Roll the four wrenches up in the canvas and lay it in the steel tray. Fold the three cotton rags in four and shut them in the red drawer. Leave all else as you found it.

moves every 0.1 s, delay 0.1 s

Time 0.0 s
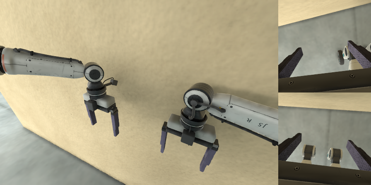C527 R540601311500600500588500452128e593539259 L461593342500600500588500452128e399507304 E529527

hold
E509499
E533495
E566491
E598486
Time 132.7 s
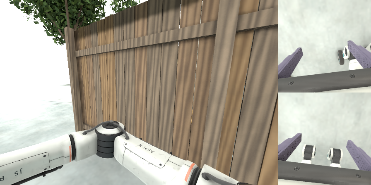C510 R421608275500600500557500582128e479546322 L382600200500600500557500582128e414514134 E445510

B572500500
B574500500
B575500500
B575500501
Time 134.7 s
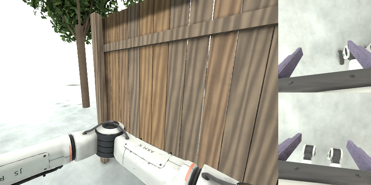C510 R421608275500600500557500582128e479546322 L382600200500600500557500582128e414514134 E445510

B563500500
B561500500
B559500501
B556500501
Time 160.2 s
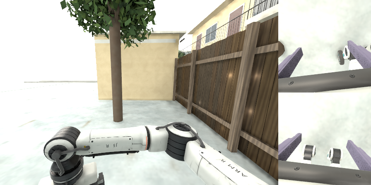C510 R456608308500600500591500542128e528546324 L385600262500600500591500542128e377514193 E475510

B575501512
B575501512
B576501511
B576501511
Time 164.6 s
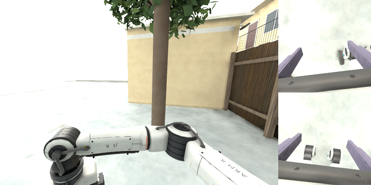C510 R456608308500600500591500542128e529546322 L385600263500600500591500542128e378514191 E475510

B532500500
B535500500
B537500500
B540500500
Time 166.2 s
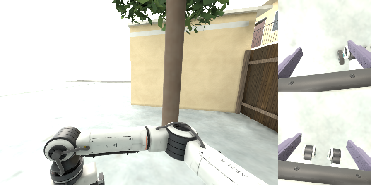C510 R456608308500600500591500542128e528546324 L385600263500600500591500542128e377514193 E475510

B569500500
B571500500
B572500500
B573500500
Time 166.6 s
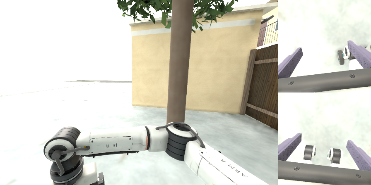C510 R456608308500600500591500542128e528546324 L385600263500600500591500542128e377514194 E475510

B573500500
B574500500
B575500501
B576500501
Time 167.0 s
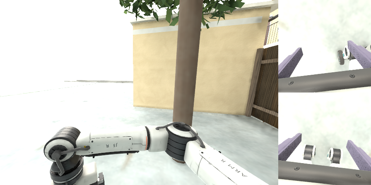C510 R456608308500600500591500542128e528546324 L385600263500600500591500542128e377514194 E475510

B576500500
B576500500
B575500500
B575500500
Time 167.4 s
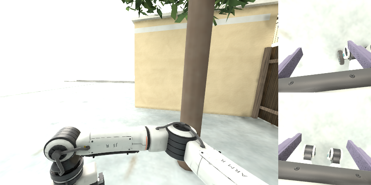C510 R456608308500600500591500542128e528546324 L385600262500600500591500542128e377514194 E475510

B575500500
B575500500
B575500500
B574500500
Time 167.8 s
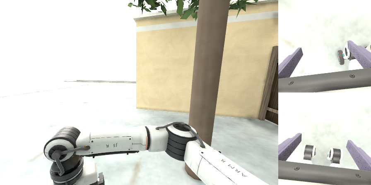C510 R456608308500600500591500542128e528546324 L385600262500600500591500542128e377514194 E475510

B573500500
B571500500
B570500501
B569500501
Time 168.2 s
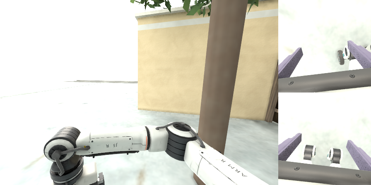C510 R456608308500600500591500542128e528546324 L385600262500600500591500542128e377514193 E475510

B568500500
B566500500
B564500500
B562500500
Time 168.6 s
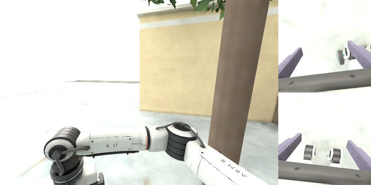C510 R456608308500600500591500542128e530546320 L385600262500600500591500542128e379514190 E475510

B560500500
B558500500
B556500500
B554500500
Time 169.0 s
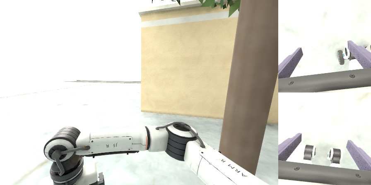C510 R456608308500600500591500542128e529546323 L385600262500600500591500542128e378514193 E475510

B551500500
B549500500
B546500500
B543500500
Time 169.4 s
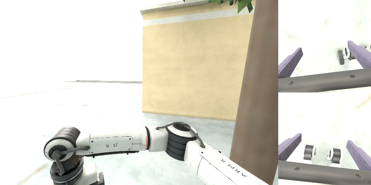C510 R456608308500600500591500542128e530546320 L385600262500600500591500542128e379514190 E475510

B540500500
B537500500
B535500500
B532500501
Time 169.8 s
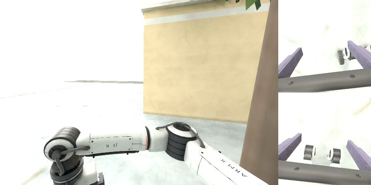C510 R456608308500600500591500542128e529546322 L385600262500600500591500542128e378514192 E475510

B528500501
B525500500
B522500500
B518500500
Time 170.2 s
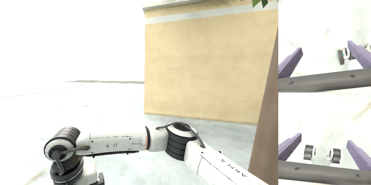C510 R456608308500600500591500542128e529546321 L385600262500600500591500542128e379514191 E475510

B515500500
B512500500
B508500500
B505500500
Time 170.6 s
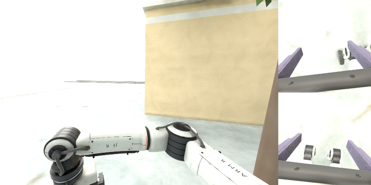C510 R456608308500600500591500542128e530546320 L385600262500600500591500542128e379514190 E475510

hold
B502500500
B505500500
B509500500
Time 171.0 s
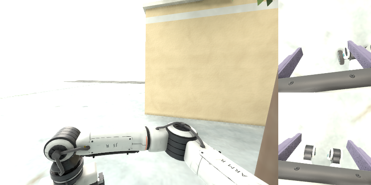C510 R456608308500600500591500542128e530546321 L385600263500600500591500542128e379514191 E475510

B512500500
B515500500
B519500500
B523500500
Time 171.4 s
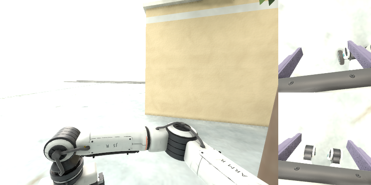C510 R456608308500600500591500543128e530546320 L385600263500600500591500542128e379514190 E475510

B526500500
B528500499
B531500499
B534500500
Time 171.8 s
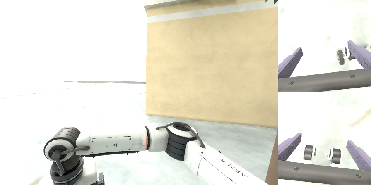C510 R456608308500600500591500542128e529546322 L385600263500600500591500542128e378514192 E475510

B538500500
B541500500
B543500500
B546500500
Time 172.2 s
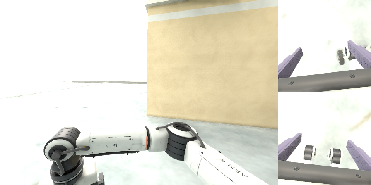C510 R456608308500600500591500542128e530546320 L385600263500600500591500542128e379514190 E475510

B549500500
B551500500
B553500500
B556500500
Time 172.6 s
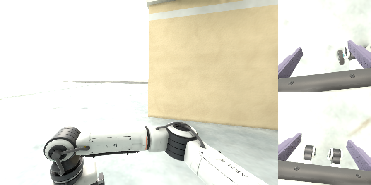C510 R456608308500600500591500542128e530546320 L385600262500600500591500542128e379514190 E475510

B559500500
B561500499
B562500499
B564500500
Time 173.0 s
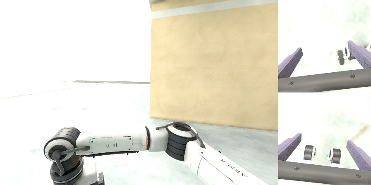C510 R456608308500600500591500542128e528546323 L385600262500600500591500542128e378514193 E475510

B566500500
B568500500
B569500500
B570500500
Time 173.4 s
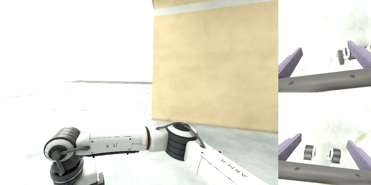C510 R456608308500600500591500542128e528546324 L385600262500600500591500542128e377514193 E475510

B571500499
B573500499
B574500500
B575500500
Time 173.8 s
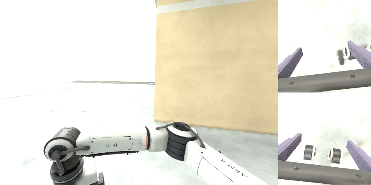C510 R456608308500600500591500542128e528546324 L385600262500600500591500542128e377514194 E475510

B575500500
B575500500
B575500500
B576500499
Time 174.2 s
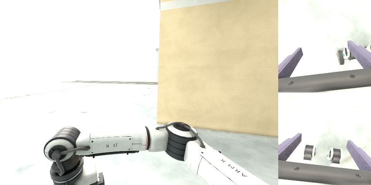C510 R456608308500600500591500542128e528546324 L385600262500600500591500542128e377514194 E475510

B576500499
B576500500
B575500500
B575500500
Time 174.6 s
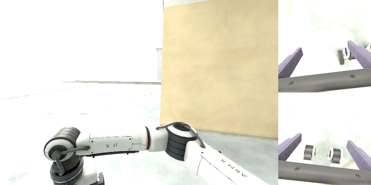C510 R456608308500600500591500542128e530546320 L385600262500600500591500542128e379514190 E475510

B574500500
B574500500
B573500499
B572500499
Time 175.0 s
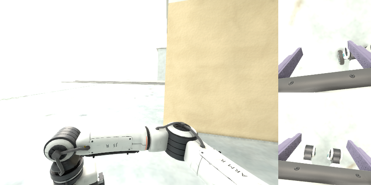C510 R456608308500600500591500542128e528546324 L385600262500600500591500542128e377514194 E475510

B570500500
B569500500
B568500500
B566500500
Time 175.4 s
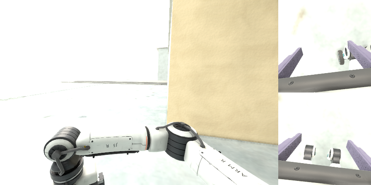C510 R456608308500600500591500542128e528546324 L385600262500600500591500542128e377514193 E475510

B564500500
B562500500
B560500500
B558500499
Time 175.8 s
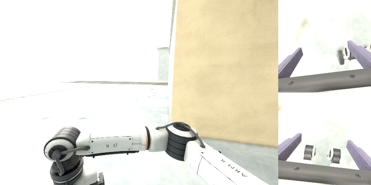C510 R456608308500600500591500542128e530546320 L385600262500600500591500542128e379514190 E475510

B556500499
B554500500
B551500500
B549500500
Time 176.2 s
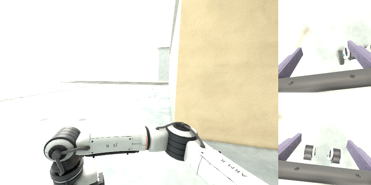C510 R456608308500600500591500542128e529546323 L385600262500600500591500542128e378514192 E475510

B546500500
B543500500
B540500500
B537500500
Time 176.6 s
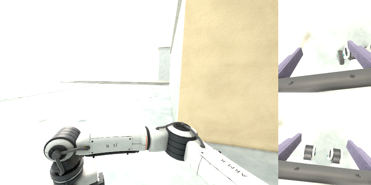C510 R456608308500600500591500542128e529546322 L385600262500600500591500542128e378514192 E475510

B535500500
B532500500
B528500500
B525500500
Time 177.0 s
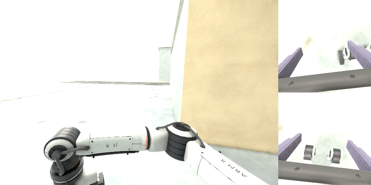C510 R456608308500600500591500542128e530546320 L385600262500600500591500542128e379514190 E475510

B522500500
B518500500
B515500499
B512500499
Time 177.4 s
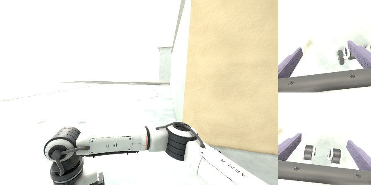C510 R456608308500600500591500542128e530546321 L385600262500600500591500542128e379514191 E475510

B508500500
B505500501
hold
B502500500
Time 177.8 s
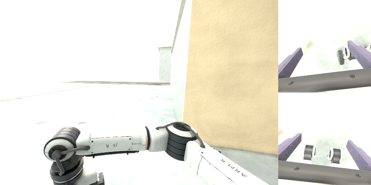C510 R456608308500600500591500542128e530546320 L385600262500600500591500542128e379514190 E475510

B505500499
B509500499
B512500499
B515500499
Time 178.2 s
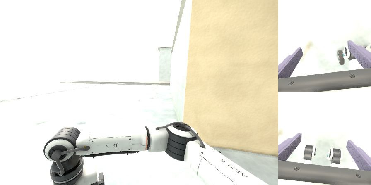C510 R456608308500600500591500542128e530546321 L385600262500600500591500542128e379514191 E475510

B519500499
B522500499
B525500499
B528500498
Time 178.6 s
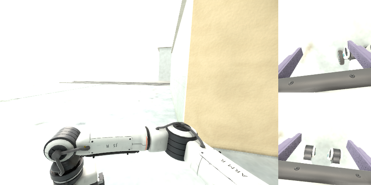C510 R456608308500600500591500542128e529546321 L385600262500600500591500542128e378514191 E475510

B531500498
B534500498
B537500498
B540500498
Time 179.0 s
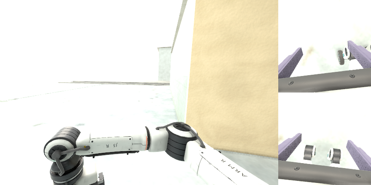C510 R456608308500600500591500542128e530546320 L385600263500600500591500542128e379514190 E475510

B543500498
B546500497
B549500497
B551500497
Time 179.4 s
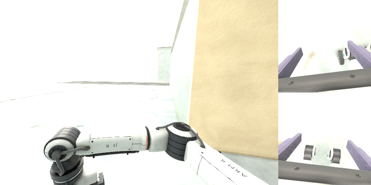C510 R456608308500600500591500542128e529546323 L385600263500600500591500542128e378514193 E475510

B553499497
B555499497
B558500496
B560500496
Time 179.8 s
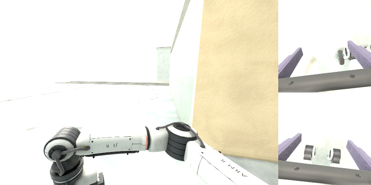C510 R456608308500600500591500542128e530546320 L385600263500600500591500542128e379514190 E475510

B562500496
B564500497
B566500496
B567500496
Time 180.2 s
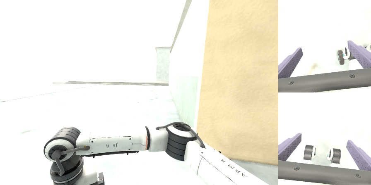C510 R456608308500600500591500542128e529546324 L385600263500600500591500542128e377514194 E475510

B569500496
B570499496
B571499496
B572500496
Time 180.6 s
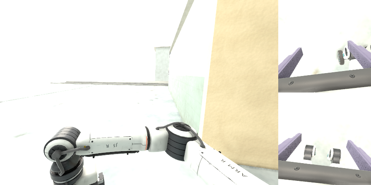C510 R456608308500600500591500542128e529546324 L385600262500600500591500542128e377514194 E475510

B574500496
B574500495
B575500495
B575500496
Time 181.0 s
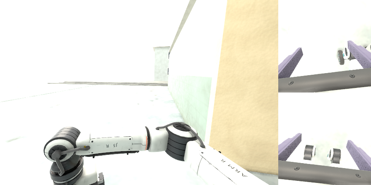C510 R456608308500600500591500542128e528546324 L385600262500600500591500542128e377514194 E475510

B576499496
B576499496
B576500495
B576500495
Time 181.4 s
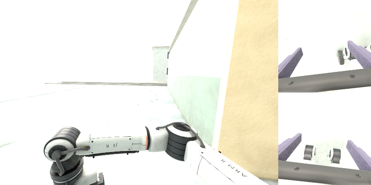C510 R456608308500600500591500542128e528546324 L385600262500600500591500542128e377514194 E475510

B575500496
B575500496
B575500496
B574499495
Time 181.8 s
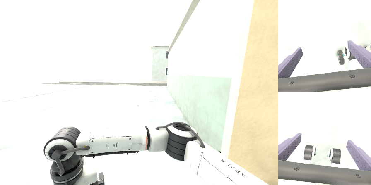C510 R456608308500600500591500542128e530546320 L385600262500600500591500542128e379514190 E475510

B573499495
B572500496
B571500496
B569500496
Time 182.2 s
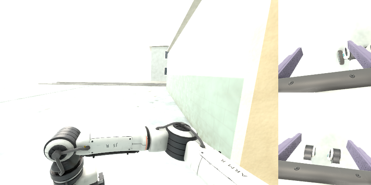C510 R456608308500600500591500542128e529546324 L385600262500600500591500542128e377514194 E475510

B568500496
B567500496
B565499496
B563499496
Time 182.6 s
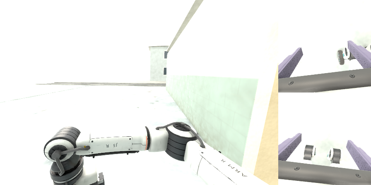C510 R456608308500600500591500542128e530546320 L385600262500600500591500542128e379514190 E475510

B561500497
B560500497
B558500497
B555500497
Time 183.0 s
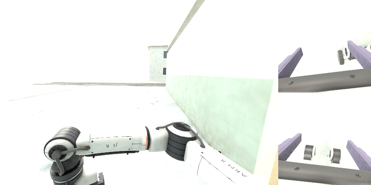C510 R456608308500600500591500542128e529546323 L385600262500600500591500542128e378514193 E475510

B552500497
B550500497
B547500497
B545500497
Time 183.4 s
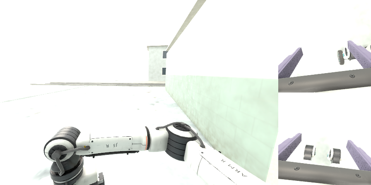C510 R456608308500600500591500542128e529546322 L385600262500600500591500542128e378514192 E475510

B542500497
B539500498
B536500498
B533500498
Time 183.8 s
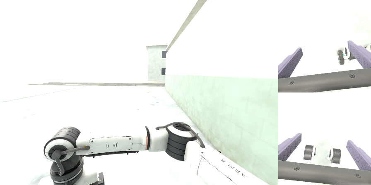C510 R456608308500600500591500542128e530546320 L385600262500600500591500542128e379514190 E475510

B530500498
B527500499
B524500499
B521500499
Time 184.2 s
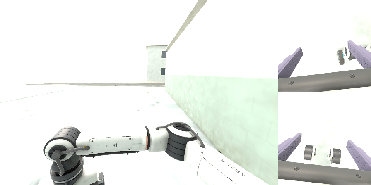C510 R456608308500600500591500542128e529546321 L385600262500600500591500542128e379514191 E475510

B517500499
B514500499
B511500499
B507500499
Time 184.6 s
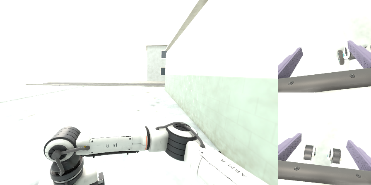C510 R456608308500600500591500542128e530546321 L385600262500600500591500542128e379514190 E475510

B504500500
hold
hold
hold
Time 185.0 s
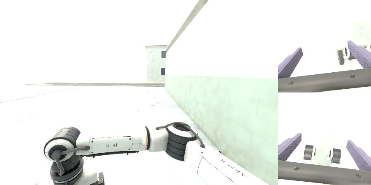C510 R456608308500600500591500542128e530546320 L385600262500600500591500542128e379514190 E475510

hold
B503500499
B509500496
B515500493
B522500491
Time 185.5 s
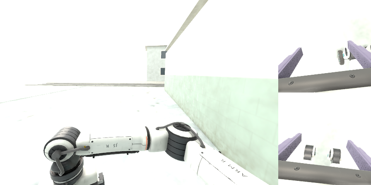C509 R456608308500600500591500542128e530546321 L385600263500600500591500542128e378514191 E475510

B528500488
B534499485
B539499483
B545499481
